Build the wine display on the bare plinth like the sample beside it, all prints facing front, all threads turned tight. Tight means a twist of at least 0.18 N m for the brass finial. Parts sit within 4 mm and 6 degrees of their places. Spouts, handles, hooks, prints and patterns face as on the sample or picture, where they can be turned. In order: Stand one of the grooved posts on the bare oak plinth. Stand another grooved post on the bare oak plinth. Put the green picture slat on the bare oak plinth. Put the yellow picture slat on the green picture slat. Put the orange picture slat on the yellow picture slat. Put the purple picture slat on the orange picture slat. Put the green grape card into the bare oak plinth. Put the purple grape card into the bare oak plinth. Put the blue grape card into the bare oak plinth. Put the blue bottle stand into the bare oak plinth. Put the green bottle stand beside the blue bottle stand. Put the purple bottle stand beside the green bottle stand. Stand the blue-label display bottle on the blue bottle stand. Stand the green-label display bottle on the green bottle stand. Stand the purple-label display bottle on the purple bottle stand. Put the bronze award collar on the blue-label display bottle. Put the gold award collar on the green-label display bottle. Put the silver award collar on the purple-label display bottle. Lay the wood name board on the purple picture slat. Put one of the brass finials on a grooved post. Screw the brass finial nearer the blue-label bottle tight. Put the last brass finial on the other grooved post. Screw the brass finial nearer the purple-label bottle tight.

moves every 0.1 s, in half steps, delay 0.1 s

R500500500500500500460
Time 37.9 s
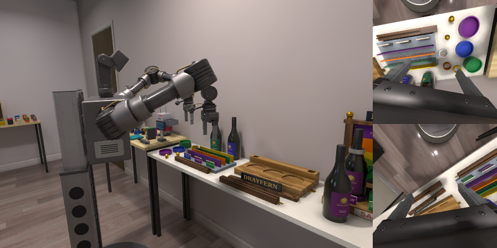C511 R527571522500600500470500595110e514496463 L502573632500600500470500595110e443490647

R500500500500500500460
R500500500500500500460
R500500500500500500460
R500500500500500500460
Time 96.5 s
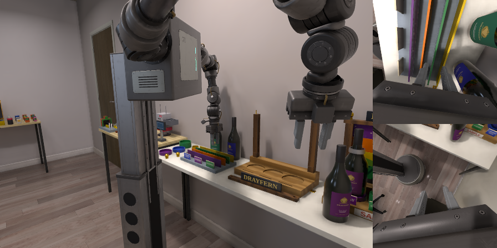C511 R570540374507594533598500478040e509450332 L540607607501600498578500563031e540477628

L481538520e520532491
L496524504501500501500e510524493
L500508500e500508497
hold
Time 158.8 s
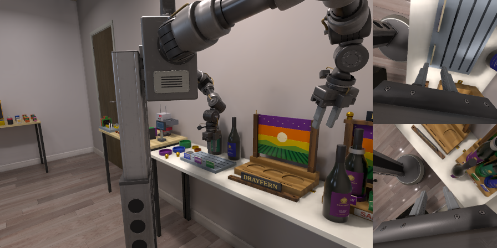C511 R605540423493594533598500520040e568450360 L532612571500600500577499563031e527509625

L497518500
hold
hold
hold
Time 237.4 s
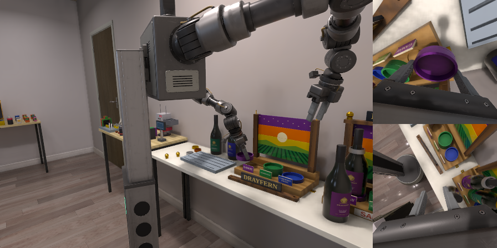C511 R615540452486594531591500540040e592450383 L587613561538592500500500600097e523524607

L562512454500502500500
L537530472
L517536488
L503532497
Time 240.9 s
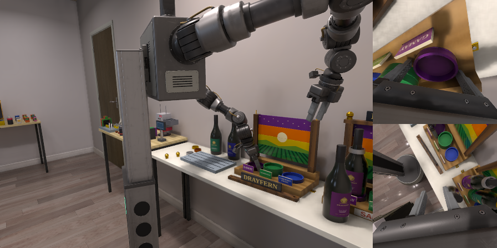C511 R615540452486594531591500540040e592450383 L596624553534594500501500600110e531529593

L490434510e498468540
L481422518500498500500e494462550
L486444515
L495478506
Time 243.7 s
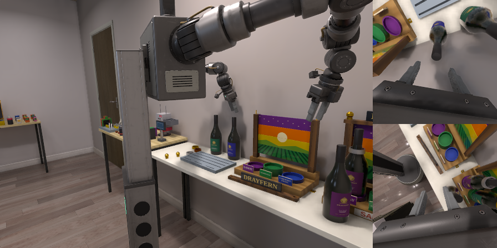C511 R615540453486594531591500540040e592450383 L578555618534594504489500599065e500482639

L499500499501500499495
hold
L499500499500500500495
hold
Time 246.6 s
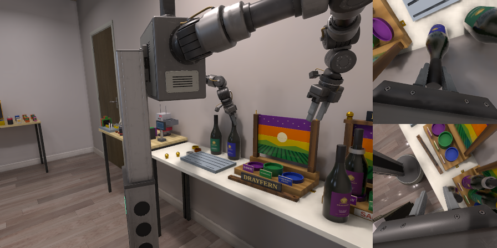C511 R615540453486594531591500540040e592450383 L578576618534594504488500599029e500492637

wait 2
L500496500500500500504
L500476500
L500452497
L501432482499498499500
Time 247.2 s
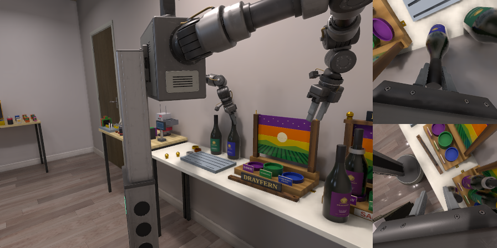C511 R615540453486594531591500540040e592450383 L578571618534594504488500599029e500490637

L498422465499494499500
L498424443500492500500e524464498
L501434426501488499500e542460490
L501442418501488499500e553446484
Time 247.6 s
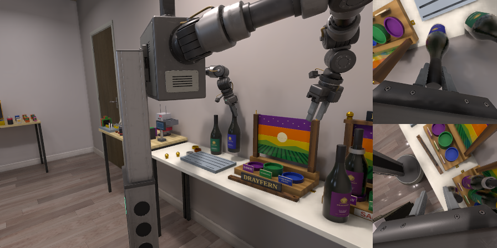C511 R615540453486594531591500540040e592450383 L578557608533594506482500598029e505483637

L498446418499488499500e557428480
L498454435499490499500e550432482
L495470456500492500500e539452482
L498482479e525472488
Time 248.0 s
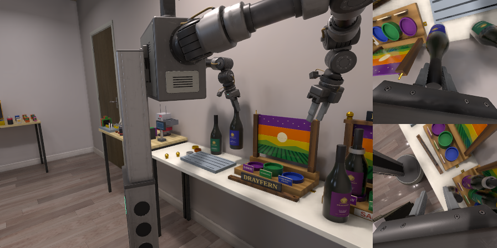C511 R615540452486594531591500540040e592450383 L578548594533594508475500597029e516470633

hold
hold
hold
L499496499 B499500499
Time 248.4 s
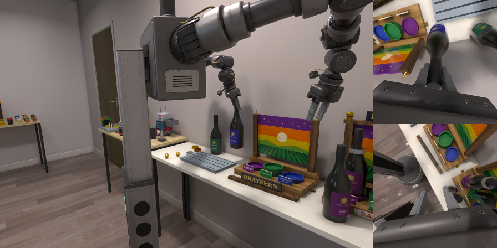C511 R615540453486594531591500540040e592450383 L577548594533594509475500597029e517469632

B495500490
B487500473
R497498494 L498496496 B477501454
R493498490 B471502441
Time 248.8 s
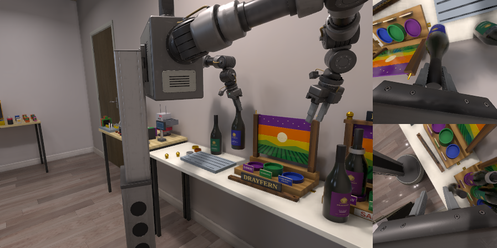C511 R606541438489594532595501532040e580450374 L582548582533594505484500599029e522469627

R490496488 L494490489 B468502437
L494492492 B470502443
B476501454
R505500510 B485501470
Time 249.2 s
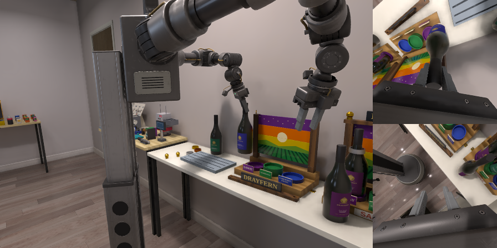C511 R586540414494594534599500517040e547450354 L583546560535594501499500600029e534469614

B493500486
R509502508 L506504508 B499500486
B500500471
B500500454
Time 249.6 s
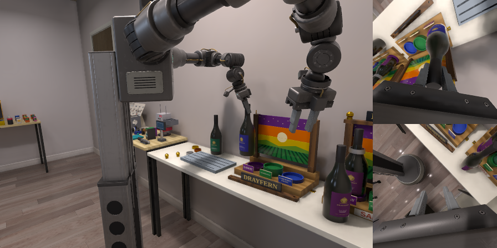C511 R582540409496594533599500512040e538450349 L587548555534594498504501600029e540469609

L497492489 B499500449
R493500490 B499500457
B499500474
R500498508
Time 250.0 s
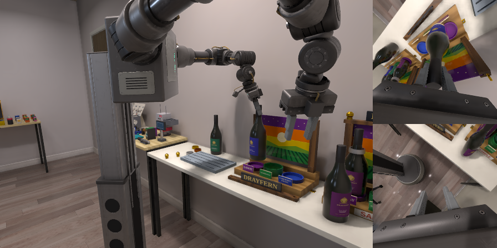C511 R571541392500594535600500499040e521450339 L594547535534594495517500599029e555469597

L500502514
R505498510 L500502511
hold
hold
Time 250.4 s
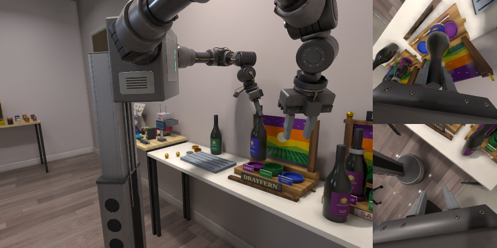C511 R572540394500594534600500500040e522450340 L595548538534594494517500599029e555469598

hold
hold
hold
hold
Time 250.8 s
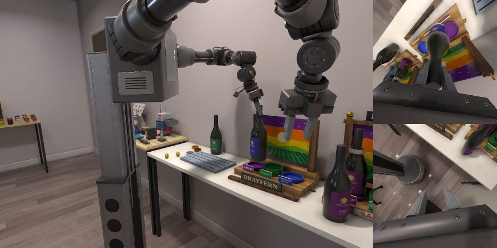C511 R571540393500594534600500499040e522450340 L594547537534594494517500599029e555469598

L514500491500496500500e514492483
L529500475500492500500e526482464
L554500457500486500500e537482441
L571502449500482500500e545492424
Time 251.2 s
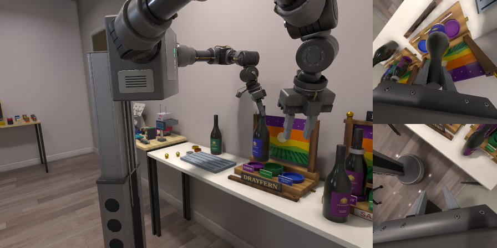C511 R571540394500594534600500499040e522450340 L600548533533594496511500599029e559467591

L582502443501478499500
L583500444500478497500
L579506445499478499500
L578506447499480499500
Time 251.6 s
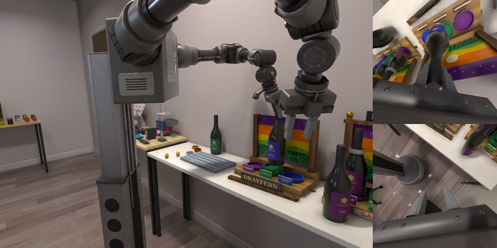C511 R572540393500594534600500499040e521451340 L618549521534594501495500600029e568468572

L568510451500482497500
L554516460501486499500
L533528476500490500500
L515538490
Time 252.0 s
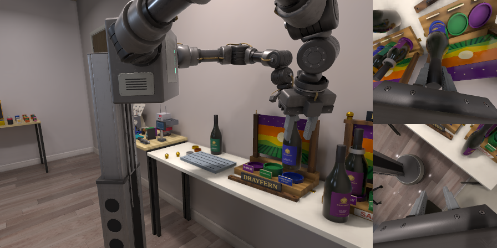C511 R572540393500594534600500499040e521451340 L629553513534594505485500599029e572471556

L503534500
L499524501
hold
L497502500
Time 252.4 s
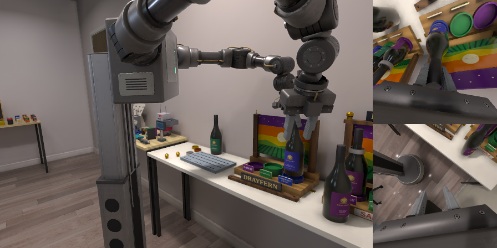C511 R572540394500594534600500499040e521451340 L630559513534594505484500599029e572475555

hold
hold
hold
hold
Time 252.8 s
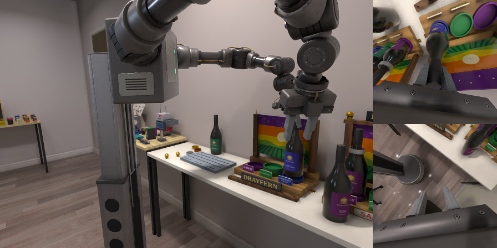C511 R572540393500594534600500499040e521451340 L630559513534594505484500599029e572475555

hold
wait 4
L497496500
hold
hold
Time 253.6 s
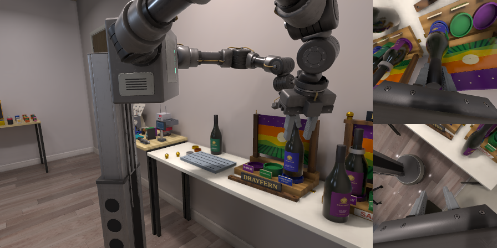C511 R572540393500594534600500499040e521451340 L630559513534594505484500599029e572475555

L500496500
hold
L500502500
L499512501501498499500
L499522501
L499528499
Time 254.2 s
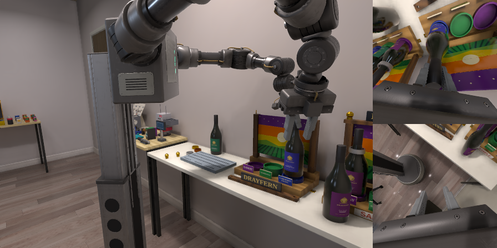C511 R572540393500594534600500499040e521451340 L630561513534594506484500599029e572477555

L499526499
L497520500
L499512501
hold
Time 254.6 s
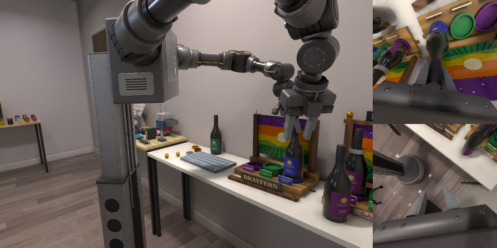C511 R572540393500594534600500499040e521451340 L630567513534594506483500599029e572480554

hold
hold
hold
L500500500500500500518
hold
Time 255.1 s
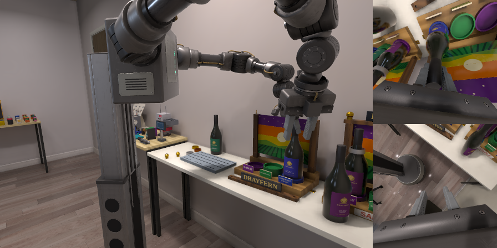C511 R572540393500594534600500499040e521451340 L630567513534594506484500599029e572480554

hold
hold
hold
hold
L500490500
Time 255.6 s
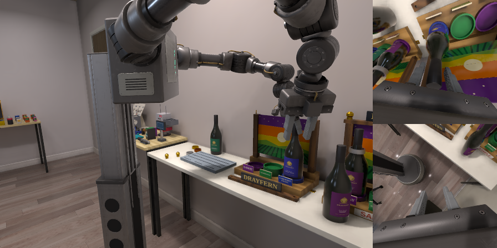C511 R571540393500594534600500499040e521451340 L630567513534594506484500599047e572480554

L500472500
L500446500
L497424500
L489420512500502500500e498444523
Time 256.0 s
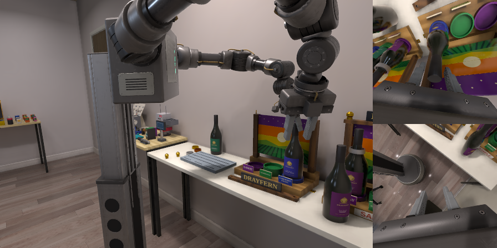C511 R572540393500594534600500499040e521451340 L630559513534594506484500599047e572475556

L474430530500506500500
L455452554500512500500
L438470571499516501500
L430478583499518501500e461468609
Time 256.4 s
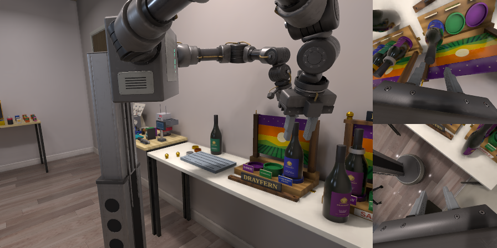C511 R571540393500594534600500499040e522450340 L621546522535594503491500600047e568467571

L426480587501518501500e451464610
L423480587501520501500e442478611
L423480584500520503500e434490611
L423482584499520501500e426492604
